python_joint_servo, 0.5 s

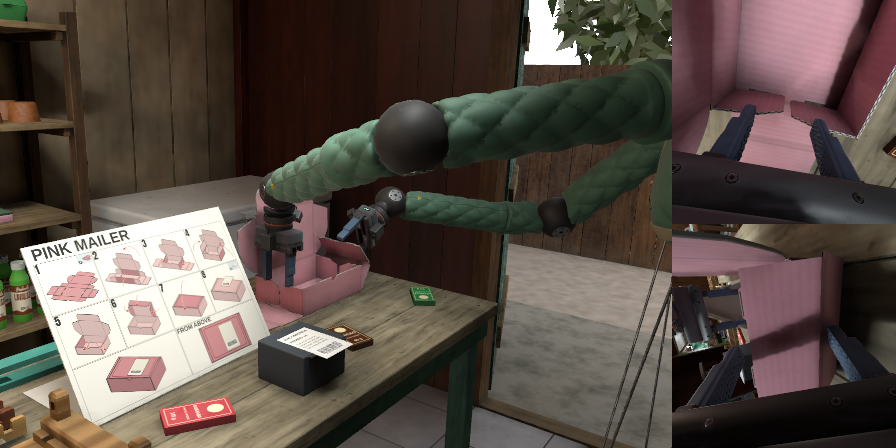R joints 43 14 -51 79 -99 51 30, 857 167 96, 16 86 -48, 13 -50 -86, 88. L joints 80 48 -100 77 86 -71 -64, 885 412 77, 2 0 -100, -100 9 -2, 58. Torso joints 771. Base. Camera 24 1490 538, 53 -81 -23, -83 -55 2
right.servo_j([0.750, 0.241, -0.885, 1.381, -1.733, 0.885, 0.531])
right.gripper.move(0.088)
left.servo_j([1.393, 0.839, -1.741, 1.351, 1.508, -1.232, -1.124])
left.gripper.move(0.058)
torso.move(0.771)
base.move(0.000, 0.000, 0.000)

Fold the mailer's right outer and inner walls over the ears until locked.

right.servo_j([0.720, 0.209, -0.852, 1.358, -1.673, 0.831, 0.401])
left.servo_j([1.378, 0.830, -1.748, 1.336, 1.510, -1.226, -1.130])
left.gripper.move(0.062)
torso.move(0.769)
